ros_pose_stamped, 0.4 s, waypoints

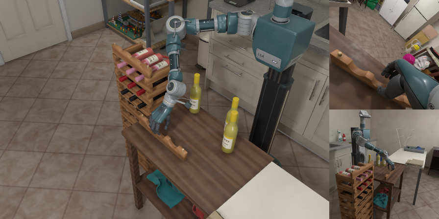R 599 -172 79, -1 0 -100, 100 2 -1, 33, tips 15 23 125, 21 70 125, 4 71 125, -12 72 122, -28 73 109. Base. Camera 1253 636 1146, -48 -57 -67, -76 65 -1
pose: {position: {x: 0.5986, y: -0.1721, z: 0.0794}, orientation: {x: -0.700, y: -0.714, z: 0.004, w: 0.001}}
gripper: {position: 0.0326}
thumb: {thumb_x: 0.0151, thumb_y: 0.0229, thumb_z: 0.1246}
index: {index_x: 0.0209, index_y: 0.0705, index_z: 0.1254}
middle: {middle_x: 0.0043, middle_y: 0.0707, middle_z: 0.1250}
ring: {ring_x: -0.0124, ring_y: 0.0716, ring_z: 0.1216}
little: {little_x: -0.0278, little_y: 0.0732, little_z: 0.1093}
base: {forward: 0.0000, left: 0.0000, turn_left: 0.000}

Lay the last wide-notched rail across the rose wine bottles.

pose: {position: {x: 0.5995, y: -0.1722, z: 0.0200}, orientation: {x: -0.700, y: -0.714, z: 0.004, w: 0.001}}
gripper: {position: 0.0325}
thumb: {thumb_x: 0.0149, thumb_y: 0.0231, thumb_z: 0.1245}
index: {index_x: 0.0216, index_y: 0.0709, index_z: 0.1249}
middle: {middle_x: 0.0043, middle_y: 0.0706, middle_z: 0.1251}
little: {little_x: -0.0278, little_y: 0.0737, little_z: 0.1093}
